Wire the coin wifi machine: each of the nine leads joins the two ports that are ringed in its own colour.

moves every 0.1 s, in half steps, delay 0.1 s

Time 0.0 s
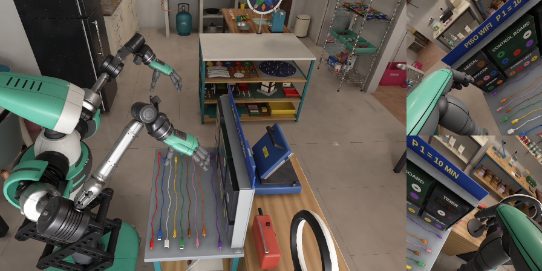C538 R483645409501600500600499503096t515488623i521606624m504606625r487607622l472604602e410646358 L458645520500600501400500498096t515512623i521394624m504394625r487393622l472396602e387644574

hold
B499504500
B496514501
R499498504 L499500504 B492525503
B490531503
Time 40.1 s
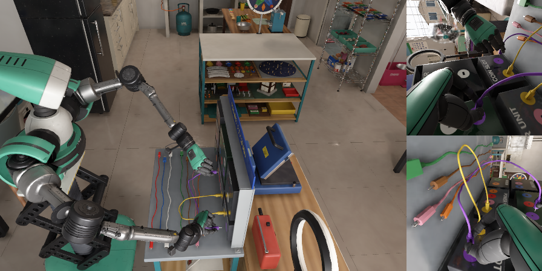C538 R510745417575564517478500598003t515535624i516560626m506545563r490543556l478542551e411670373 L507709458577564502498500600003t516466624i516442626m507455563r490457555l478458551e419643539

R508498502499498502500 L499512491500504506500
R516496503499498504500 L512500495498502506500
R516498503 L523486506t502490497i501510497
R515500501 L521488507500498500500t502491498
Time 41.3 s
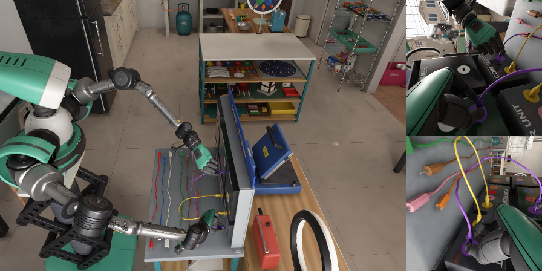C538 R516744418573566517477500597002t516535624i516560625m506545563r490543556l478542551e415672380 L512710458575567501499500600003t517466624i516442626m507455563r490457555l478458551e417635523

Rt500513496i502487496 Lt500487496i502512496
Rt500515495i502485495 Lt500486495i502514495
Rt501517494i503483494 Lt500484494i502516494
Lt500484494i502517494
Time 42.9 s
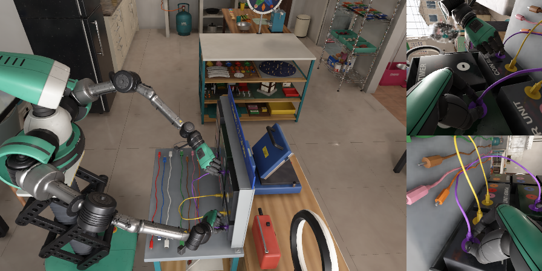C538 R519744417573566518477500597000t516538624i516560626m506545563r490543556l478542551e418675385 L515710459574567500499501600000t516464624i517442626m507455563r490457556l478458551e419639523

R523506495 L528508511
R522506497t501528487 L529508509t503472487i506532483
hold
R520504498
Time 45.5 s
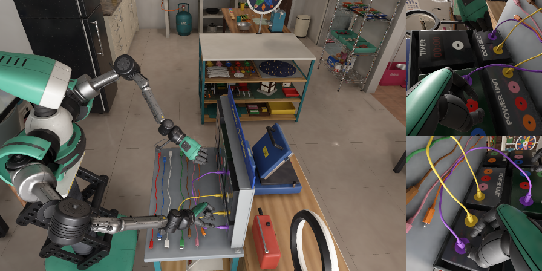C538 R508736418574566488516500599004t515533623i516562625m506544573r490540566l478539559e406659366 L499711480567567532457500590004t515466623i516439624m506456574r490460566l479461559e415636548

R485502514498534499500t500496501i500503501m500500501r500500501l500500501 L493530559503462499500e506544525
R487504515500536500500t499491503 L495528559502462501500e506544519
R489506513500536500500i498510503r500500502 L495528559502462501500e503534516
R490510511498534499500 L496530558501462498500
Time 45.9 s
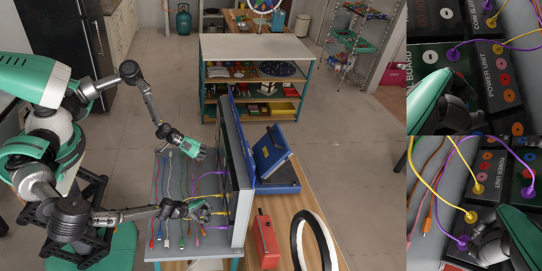C538 R505737420569566469540500591005t515533624i516562625m506544574r490540566l478539560e408659368 L498717494555567550434499575010t515471624i515435626m506456574r490460566l479461559e416645553

R491512510499534497500 L497530556501462498500
R491512510499534497500 L497532556502462501500
R492512510498536499500 L497534556502462501500
R495514509498536499500 L497536556503462499500e508522488
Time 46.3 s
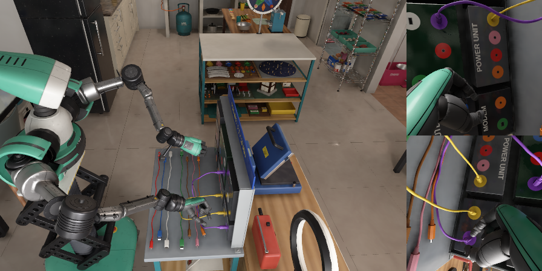C538 R502739422560565453562500578008t515530625i515563625m506544574r490540566l478539560e412662372 L496724506540566564416499554010t515471624i515435626m506456574r490460566l479461559e417650553

R496516507498534499500 L498540556503464499500e509524484
R496518507500534500500 L499544554502464501500e509530484
R498516508501534498500 L498548552502462501500e508532482
R498520506498534499500 L496556551502462501500
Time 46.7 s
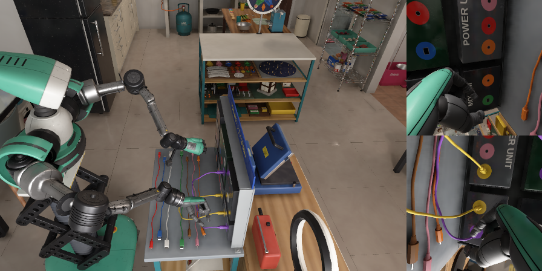C538 R501743423546565439580500560008t515530625i515563625m506544574r490540566l478539560e417666380 L495733518521565573404499529010t515471624i515435626m506456574r490460566l479461559e419656550

R498518506498534499500 L498560546503464499500
R498520506498534499500 L500562538501466498500e504566480
R499522504498530499500 L500560527501472498500e500566481
R499522504500522500500 L498552518500482500500
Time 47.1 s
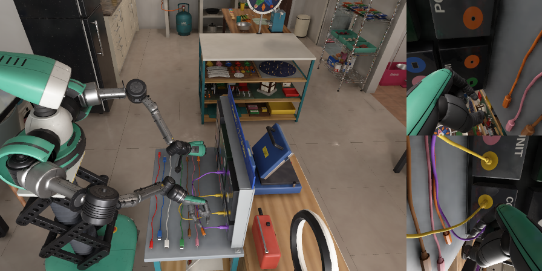C538 R500747423529564429592500538008t515530625i515563625m506544574r490540566l478539560e421671390 L494746528501565576400499503010t515471624i515435626m506456574r490460566l479461559e420669545

R499520502501512498500 L499538508500490500500
R498512499 L499520502
R498502499500502500500
hold
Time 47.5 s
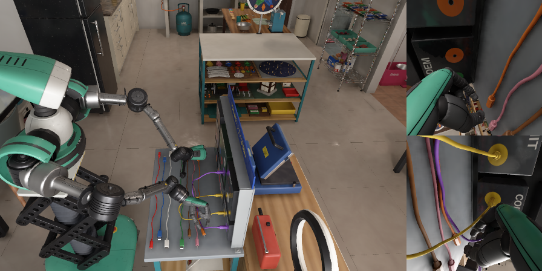C538 R499751424524564427595499531008t515530625i515563625m506544574r490540566l478539560e421673393 L494753529496565576400499496010t515471624i515435626m506456574r490460566l479461559e420673543

hold
hold
R501508498 L501508498501500498500
R501518498501498498500 L501516498
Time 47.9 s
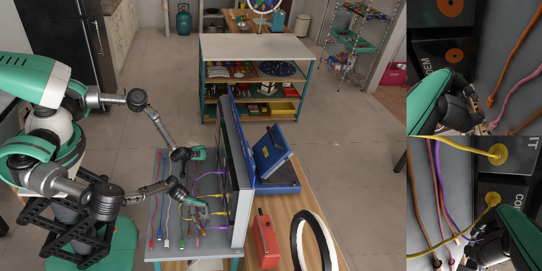C538 R499751424523565427595500530008t515530625i515563625m506544574r490540566l478539560e421674393 L494753529496565576400499496010t515471624i515435626m506456574r490460566l479461559e420674542

R500526500 L501522498
R500528500 L500524500
R500524500 L500524500e496526494
R500518500t500504500i500498500 L500518500t500497500i500504500e494524498
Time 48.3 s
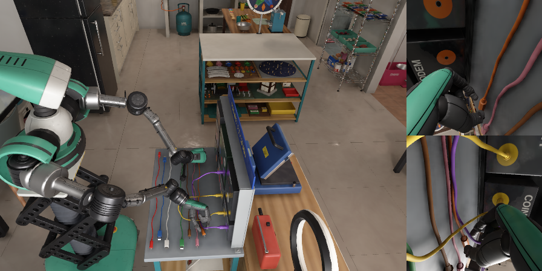C538 R500757424524565428595499531008t515530625i515563625m506544574r490540566l478539560e421677394 L494758529496565576400499496010t515471624i515435626m506456574r490460566l479461559e419678540

R500510500t500506500i501496500 L499510502t501494500i501506500e497516501
R500506500t500506500 L500506500t500494500i501507500e501506498
Rt500506500i501496500 Lt500495500i501507500
Rt500504499i500497499 L498504499500500500500t500495500i501508499
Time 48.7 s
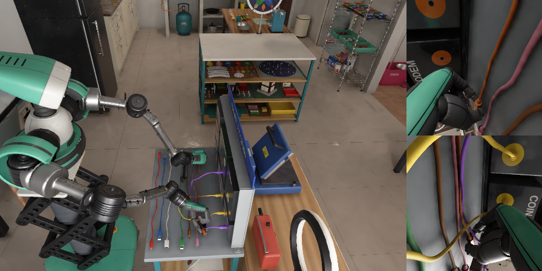C538 R500758424524565428595499531003t515535625i516561626m506544574r490540566l478539560e421678395 L494759529497565576400500496003t515466625i515439627m506456574r490460566l479461559e419680540

R500504500t501509497i501491497m500500498r500500498l501500498 Lt500498499i501506498
Rt502514495i502486496m500500497r500500497 Lt501493497i502511496m500500498r500500498l500500499
Rt502515495i502485495m500500497r500500497l501501497 Lt502488496i503515495m500500497r500500497l501500497
Rm500500497r500500497 Lt502487496i503515495m500500497
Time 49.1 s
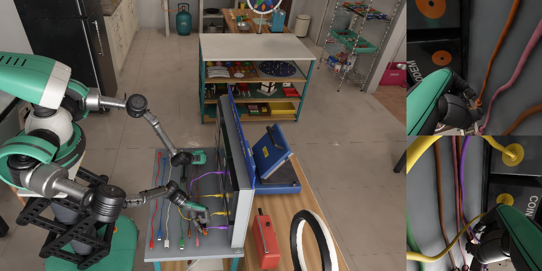C538 R500758424525565428595499531000t515537624i515560626m507544572r490540564l479539558e421678395 L495759529497564576400500496002t515465624i516441626m506456573r490460565l479461558e419680540

Rm500500497r500500497l501500497 Li503515495m500500497r500500497l501499497
Rm500500497r500500497l500500498 Lm500500497r500500497l501500497
R498500499t502516494i503483494m500500497r500500497l500500498 L498502499t502486495i503518493m500500497l500500498
R496482501500498500500t502519493i503481493m500500497r500501497l500500498 L498488499500502500500t502483494i503520492m500500497r500500497l500500498
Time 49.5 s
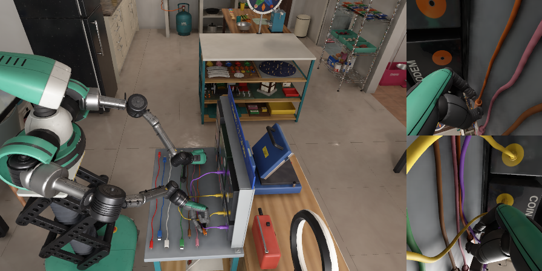C538 R500758424525565428595499531000t515537624i515560626m507544568r490540560l479540555e421678395 L495759529497564576400500496001t515465624i516441626m507456569r490460561l479461555e419680540

R488460505500496500500m500500497l500501498e500470481 L498472499500504500500t502482494i503521492m500500497l500500498
R467444512501490498500t502514495i503486495m500500497r500501498l500501498e496458467 L500468500500514500500t501485495i502517494m500500497r500499497l500499498
R441444519500484500500t502512496i502488496m500500497r500501498l500501498e488458454 L497476501500524500500t501490497i501511496m500500497r500499497l500499498
R419454524500480500500t502510497i502490497e481466450 L493484502500530500500t501492498i501509497m500500497
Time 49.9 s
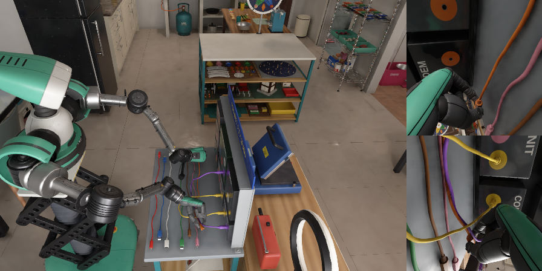C538 R493749426530565430592498538000t515537624i516560626m507544564r490541557l478541552e420671388 L495754529505564577400501506001t515465624i516442626m507456565r490459558l479460552e419675546

R405466528500476500500t501512496i501487496m500501498r500501499l500501499e479472453 L493486502500532500500r500499499l500499499
R397480532497474501500t502514495i502485495r499501499e480482460 L494488500500534500500t501491497m500499498
R395488533497474501500t502516494i503483494e483490469 L493490502499534502500r499499499
R399488539499474502500t502518493i503482493r499501499e486492479 L495486503499534502500e481484551
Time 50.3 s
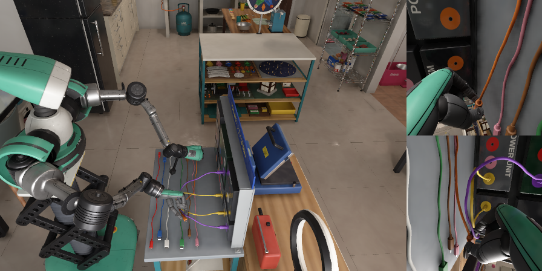C538 R473743433543564436584498555001t515537624i516560626m507545563r490542556l478542551e416666379 L494751529523564573405501530002t515466624i516442626m507455563r490458557l478459551e416669556

R401490546499472502500t502519493i503480492e493498489 L493490502500534500500e474496553
R409490559500470500500e503502503 L493490502500534500500e473496550
R420490571499470502500e512504521 L493490502500534500500t501490497i502511496r500499500
R425492593499466504500e523506539 L491490503500534500500t501491497i502510497e472494546
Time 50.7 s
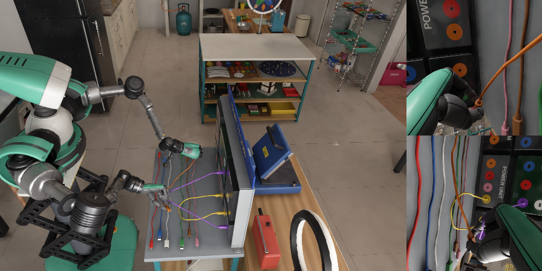C538 R458741442554564445573498569000t515542623i515565626m507545563r489543556l478542551e415666378 L494750529541564565415500553002t515466624i516442626m507455563r490458556l478459551e411667566

R427486615499460502500e531504554 L485484506498534499500e467500548
R487492506499500497500 L488492505499498497500t501489497e504502495 B500500500
Lt501490497e516502476 B500500500
R533500471499508497500 Ll500499500
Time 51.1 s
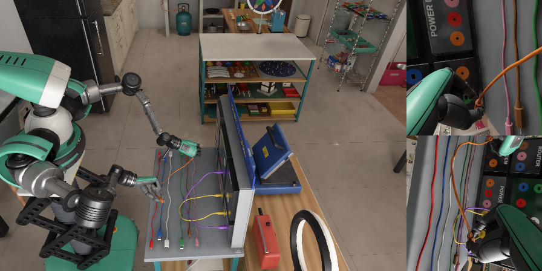C538 R450740450558564449567499574000t515539624i515562626m507545562r489543556l478542551e417666382 L492748529545564562419501558002t515465624i516442626m507455563r490457556l478459551e409667569

R540504469501510498500 L509506497501498503500
hold
Rt502514495i503481494
Rt501510497i502486496
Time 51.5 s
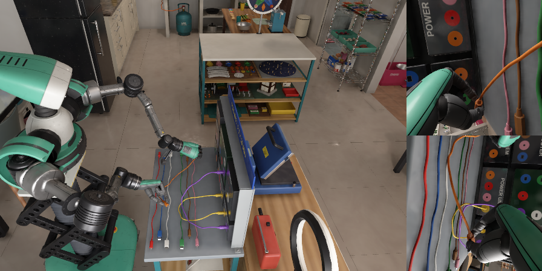C538 R456740446556564447570498571000t515539624i515562626m507545562r489543556l478542551e417666380 L494749529544564563418500557002t515465624i516442626m507455563r490457556l478458551e410667568

Rt501507498i502488497
Ri502489497 L501500498
hold
hold
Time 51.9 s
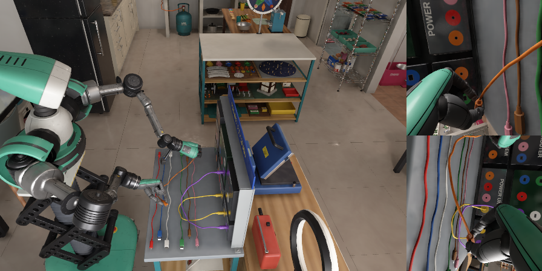C538 R456740446556564447570498571001t515538624i516561626m507545562r489543556l478542551e417666380 L494749528544564563418500557002t515465624i516442626m507455563r490457556l478458551e410667568

hold
hold
hold
R504500527500494500500 L498492499500510500500
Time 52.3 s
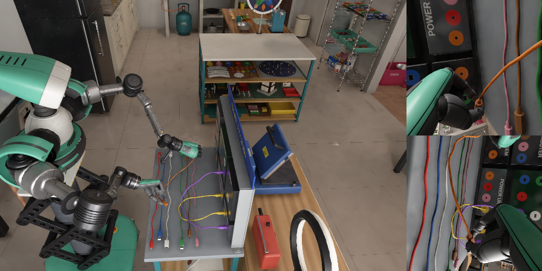C538 R456740446556564447570498571001t515538624i516561626m507545562r489543556l478542551e417666380 L494749529544564563418500557002t515465624i516442626m507455563r490457556l478458551e410667568

R509500556500486500500 L496482501500518500500
R509500581500480500500e526500550 L493480502500524500500e476490536
R508500593500474500500e528498557 L494482500500528500500e468500540
R505502601500470500500e525498559 L493486502500530500500t502491498
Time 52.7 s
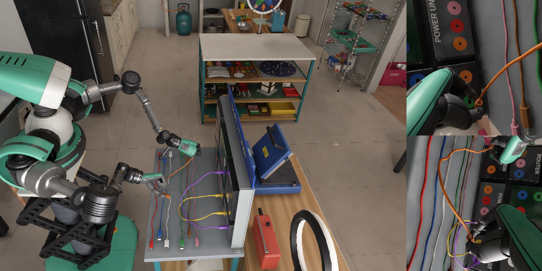C538 R458741461563563455560499580001t515538624i516561626m507545562r489543556l478542551e421667390 L493745528554564555429500570002t515465624i516442626m507455563r490457556l478458551e405666575

R509502600499468502500t502511496i502488496 L495486503500530500500
R529502592501466503500t502513495i502486495 L496488501500530500500
R552502578502464501500t502515495i502484495 L496490501497528501500t501490497i501509497
R574500562502464501500t502516494i502483494e506486521 L496492501497528501500
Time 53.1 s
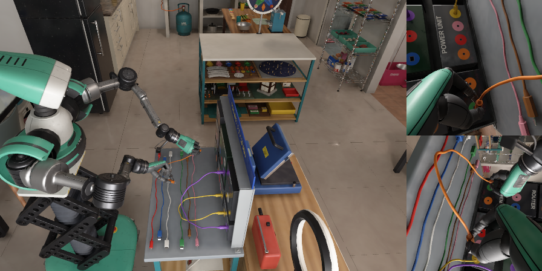C538 R464741481571564470539500592000t515538624i516561626m507545562r489543556l478542551e425667399 L492742528564564542445500584002t516466625i516442626m507455563r490457556l478458551e400664581

R589500548502464501500t503518493i503481493e505482516 L497492501500530500500
R598502536502466501500t503519493i504480493e504488514 L497494503500530500500
R600502528502466501500e503496516 L497494503500528500500
R598502522500468500500e504502520 L499494502500528500500
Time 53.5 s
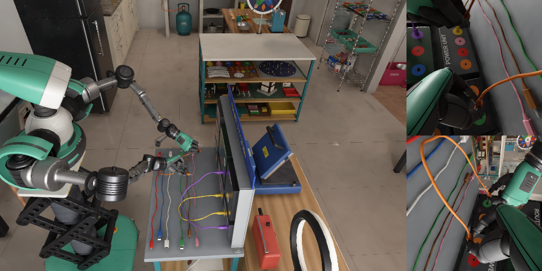C538 R483742492576564489515500599000t515538624i518561626m507545562r489543556l478542551e426664404 L492741528572564527465500593002t516465624i516442626m507455563r490457556l478458551e396663584

R594506516500472500500e504508527 L501494503500528500500
R583510510502478501500e504514533 L503498503499530502500
R574506505502482501500e502518532 L505496504499528502500
R558506502 L507498504500526500500
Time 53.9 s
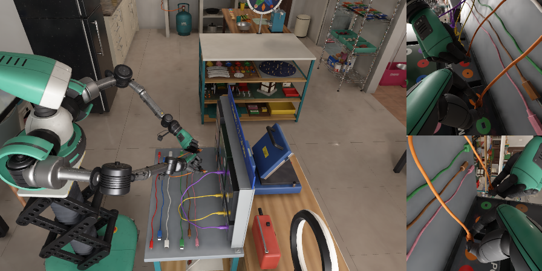C538 R501743496576565502498500600000t515539624i518561626m507545562r489543556l478542551e427666411 L493740528576564511485500599002t516465624i516442626m507455563r490457556l478458551e394663586

R542506501 L508500502500522500500t501491497
R523502499t504515494i500482493 L506502502499514502500
R509500499t504510497i499488496
Rt504508498i500490497
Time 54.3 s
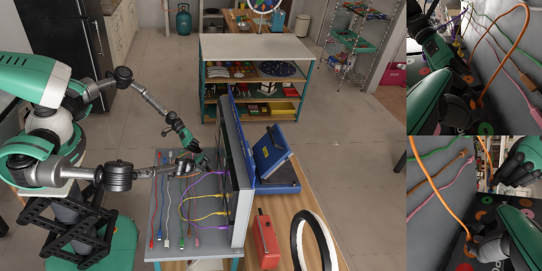C538 R507744496576565503497499600000t516538624i515561626m507545562r489543556l478542551e427668415 L494741528576565503496500600002t516466624i516442626m507455563r490457556l478458551e394665585

Rt502509497i501491497
hold
hold
R507498498500488500500
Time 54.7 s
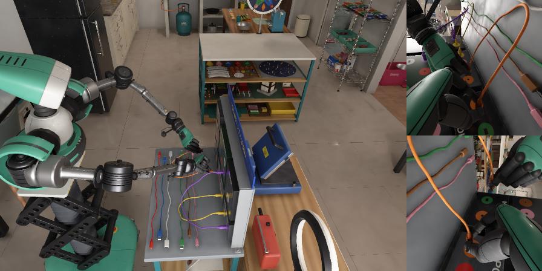C538 R507744496576565503497499600001t517537624i515561626m507545562r489543556l478542551e427668415 L494741528576565503496500600002t516466624i516442626m507455563r490457556l478458551e394665585

R514498496499478502500
R516498497499484502500t500510497i502489497
R513498500i501490497
R510498501t499510497
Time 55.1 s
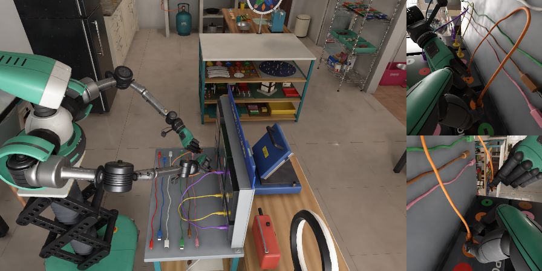C538 R510744496575565510487500599001t517537624i515561626m507545562r489543556l478542551e426670416 L494741528576565503496500600002t516466624i516442626m507455563r490457556l478458551e394665585

R508498501
R508500501
R508500501
R509500499
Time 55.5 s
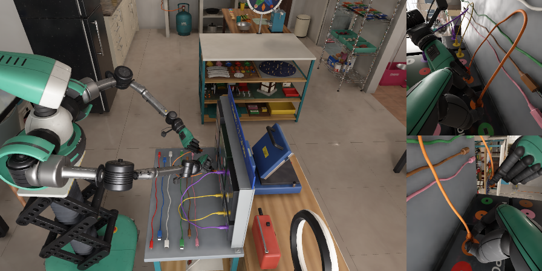C538 R512744496575565510487500599001t516537624i515561626m507545562r489543556l478542551e426670418 L494740528576565503496500600002t516466624i516442626m507455563r490457556l478458551e394665585

R511498499i502489497
Rt499512495i502487496
Rt499514495i502485496 L500500500
Rt499516494i503484494
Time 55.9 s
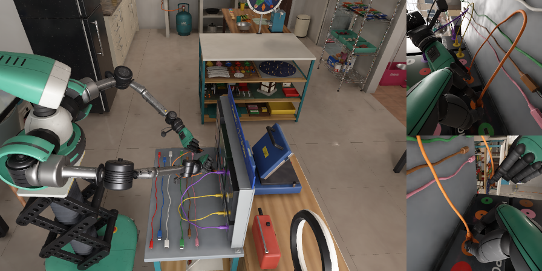C538 R512744496575566511486500599000t518538624i515561626m507545562r489543556l478542551e426671419 L494740528576565503496500600002t516466624i516442626m507455563r490457556l478458551e394665585

Rt498517494i503481494
Rt499521491i504477491
R510498495t500529486i505470486
R513498492i506469485
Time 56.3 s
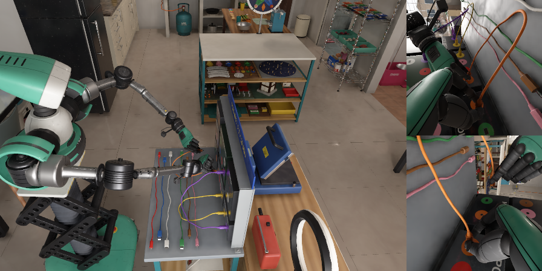C538 R512744496575566511486500599000t518539624i515561626m507545562r489543556l478542551e426671419 L494740528576565503496500600002t516466624i516442626m507455563r490457556l478458551e394665585

R516498490t500529486i506468485
R518498491
R520498492
R520498490
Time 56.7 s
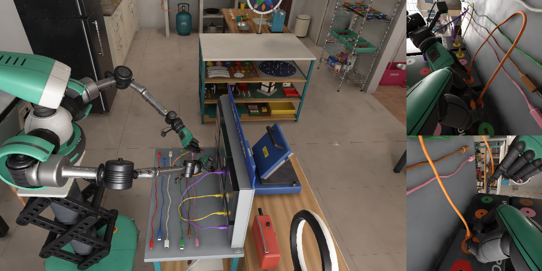C538 R513744496574566511486499599000t518540624i516561626m507545562r489543556l478542551e426671419 L493740528576565503496500600002t516466624i516442626m507455563r490457556l478458551e394665585

R523496488
R525498487
R528498486
R528498484t500527486i506468484 L504502499500500500500
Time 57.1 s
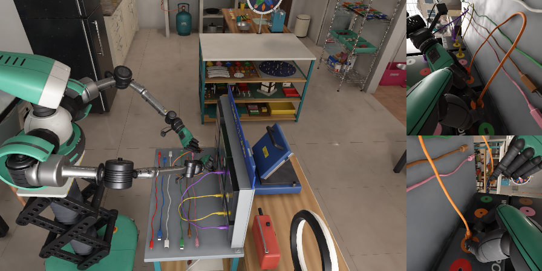C538 R514743496574566512485499599000t519541623i516561626m507545562r489543556l478542551e426672420 L493740528576565503496500600002t516466624i516442626m507455563r490457556l478458551e394665585

R527500488
Rt501515493i504477489
Rt501516492i505477489m500500501
Rt498495503i500499501m499498512r501497510l501497509
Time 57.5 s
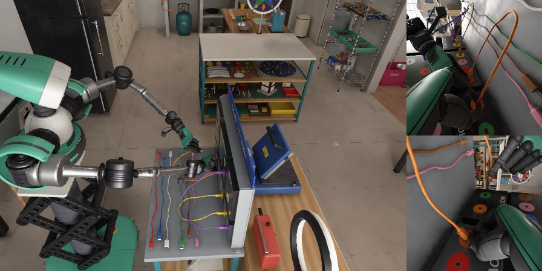C538 R516742495575565511486499599000t517547621i516555624m507545563r489543556l478542551e426672421 L494740528576564503496500600002t516466624i516442626m507455563r490457556l478458551e394665585

Rt498496503 Lt500491497
Ri500498501
R510506495i501495500
R508500494498504499500t498500500i501494499
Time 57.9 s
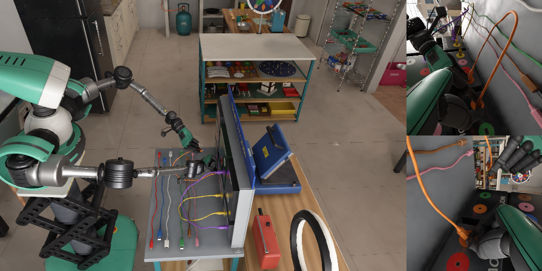C538 R516742495575565511486499599000t517544624i516555626m506543574r490540566l479539560e426672421 L493740528576564503496500600002t515466624i516442626m507455563r490457556l478458551e394665585

R504496495t499508497i502489496m500501499r500501499l500501499
R488494498499508497500t498504498i501493496
R470494503499510497500t498494500i500502499r499500500 L500500500
R453498508499510497500t498487501i499509500m500500501r500500501l500500501
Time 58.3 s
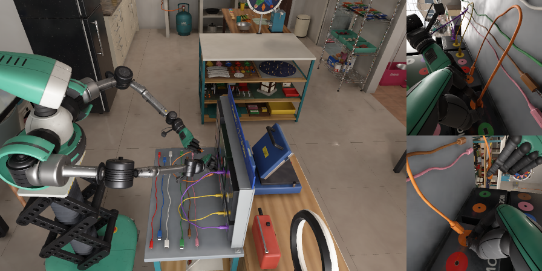C538 R514741495576565507491500600000t517543623i516555625m506544573r490540565l479539559e427668417 L494741528576565503496500600002t515466624i516442626m507455563r490457556l478458551e394665585

R449502509499510497500t499486501i499509500
R464502507r500500501
Rt500496500
hold
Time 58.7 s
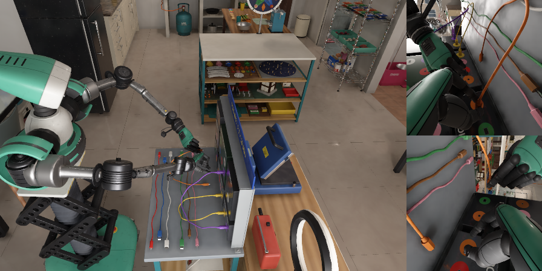C538 R506742496577564503496501600009t515530624i515563625m506544574r490540566l478539560e427666414 L494740528576565503496500600002t515466624i516442626m507455563r490457556l478458551e394665585

hold
R489508484502500501500t500499500i500502500
R479518468
R477524461502498501500
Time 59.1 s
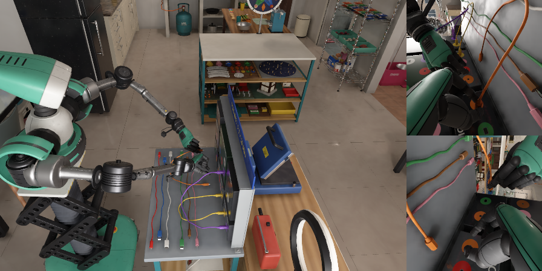C538 R504744493577564503496500600010t515529624i516564625m506544574r490540566l478539560e426668409 L494741528576565503496500600002t515466624i516442626m507455563r490457556l478458551e394665585

R480526466
R485530476
R494528487
R499518496
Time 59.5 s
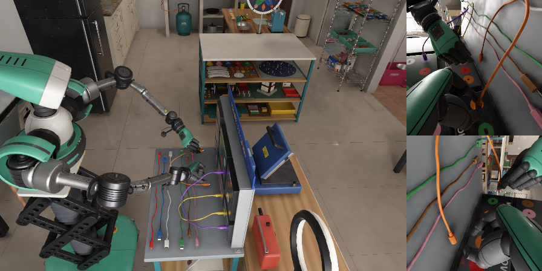C538 R501750487577564505495499600011t515529624i516565625m506544574r490540566l478539560e425673403 L494740528576565503496500600002t515466624i516442626m507455563r490457556l478458551e394665585

hold
R498500499
hold
R500500500
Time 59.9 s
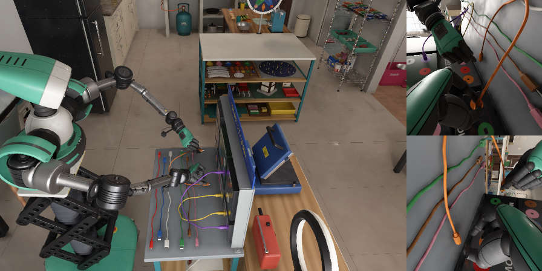C538 R501750487577564505495499600011t515529624i516565625m506544574r490540566l478539560e424674403 L494740528576565503496500600002t515466624i516442626m507455563r490457556l478458551e394665585

R500508500
R500518500
R500524500
R500524500
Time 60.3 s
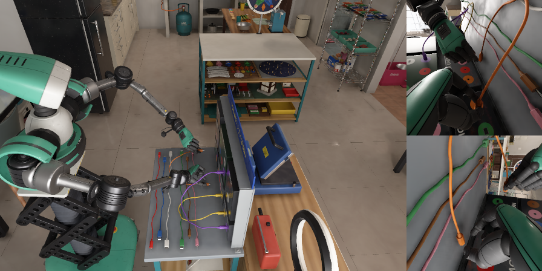C538 R502754487577564504495499600011t515529624i516565625m506544574r490540566l478539560e424677404 L494741528576565503496500600002t515466624i516442626m507455563r490457556l478458551e394665585

R498522499
R498518499t500503500i500499500
R500510500t500505500i500497500
R499506502i500497500
